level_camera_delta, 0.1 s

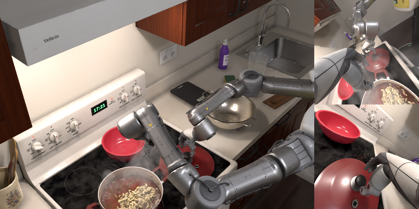R 129 1156 1186, 0 100 0, -44 0 90, 56, tips 13 15 134, 25 87 136, 7 87 135, -11 43 72. L -25 976 993, 0 100 0, -56 0 -83, 52, tips 13 -17 134, 25 -84 135, 7 -84 135, -11 -85 131. Base. Camera 1248, -1 60 80, 100 1 0

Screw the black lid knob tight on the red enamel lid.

R513462514500493500499t500500500i500499500m500500500r500500500 L500500500500500500501t500500500i500500500m500500500r500500500 B500500500
